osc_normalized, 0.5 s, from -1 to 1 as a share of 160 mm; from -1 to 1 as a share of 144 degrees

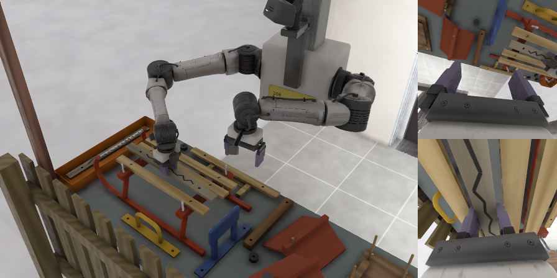R 563 -280 189, 0 0 -100, -99 15 0, 35. L 599 64 436, 0 0 -100, 0 -100 0, 94. Base. Camera 1506 543 1298, -65 -44 -62, -55 84 -2

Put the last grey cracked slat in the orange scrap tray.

[-0.163, -0.470, 0.255, 0.000, -0.001, -0.111, 0.49, 0.000, 0.000, 0.000, 0.000, 0.000, 0.000, -1.00, 0.000, 0.000, 0.000]
